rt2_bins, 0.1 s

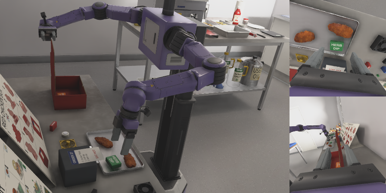R 631 -169 1104, 1 100 -2, 100 -1 -3, 42. L 440 581 933, 17 2 -98, -12 99 0, 80. Base. Camera 755 1462 1603, -36 -82 -44, -93 34 13

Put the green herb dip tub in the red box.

0 128 128 128 128 128 128 140 130 128 122 128 128 132 37 128 128 128
